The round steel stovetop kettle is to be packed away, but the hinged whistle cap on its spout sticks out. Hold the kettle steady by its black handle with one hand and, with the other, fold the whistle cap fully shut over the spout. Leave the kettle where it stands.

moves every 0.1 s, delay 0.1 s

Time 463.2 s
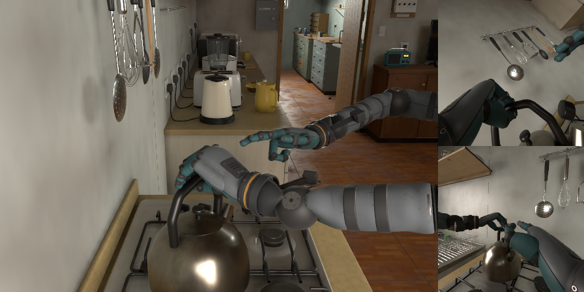C521 R532584437464557427419442495041t551586577i526639603m504645610r491538558l480538555e623567514 L488579412440558555543582462000t514463623i521450626m504455622r488455621l472451609e586556352

L506502502500507500500
L505502502500505500500
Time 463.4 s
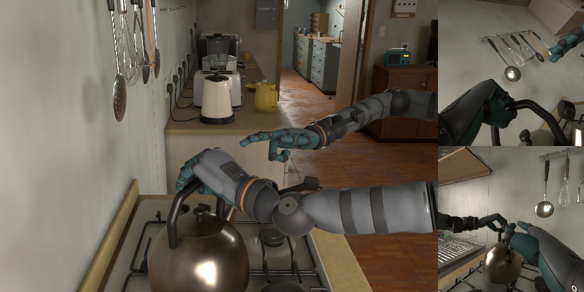C521 R532584437464557427419442495041t551586577i526639603m504645610r491538558l480538555e623567514 L489579413443557559540582459000t514462623i521449626m504455622r488454621l472451609e585555353

hold
hold
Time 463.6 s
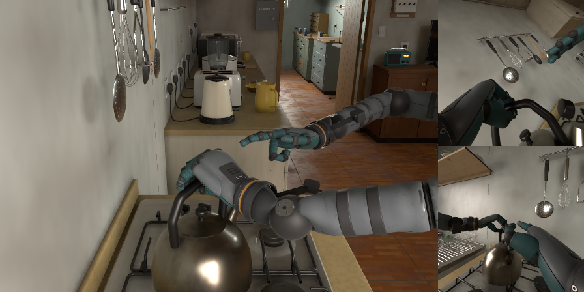C521 R532584437463557427419442495041t551586577i526639603m504645610r491538558l480538555e623567514 L489580413444557560540582459000t514462623i521449626m504455622r488455621l472451609e585555353

hold
R500505494 L502499500
